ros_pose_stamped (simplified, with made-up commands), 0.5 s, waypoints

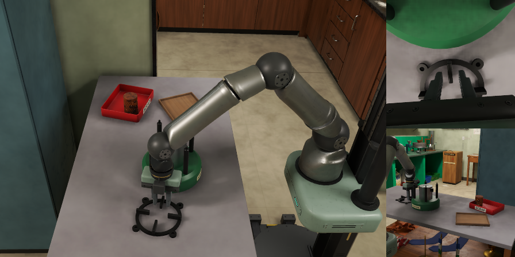R 591 170 828, 0 0 -100, -98 20 0, 30. Base. Camera 575 994 1753, -6 -79 -61, -100 5 5
pose: {position: {x: 0.5911, y: 0.1695, z: 0.8281}, orientation: {x: 0.633, y: -0.775, z: 0.000, w: 0.001}}
gripper: {position: 0.0297}
base: {forward: 0.0000, left: 0.0000, turn_left: 0.000}

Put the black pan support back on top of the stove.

pose: {position: {x: 0.5910, y: 0.1695, z: 0.8196}, orientation: {x: 0.629, y: -0.777, z: 0.000, w: 0.001}}
gripper: {position: 0.0000}
base: {forward: 0.0000, left: 0.0001, turn_left: 0.000}
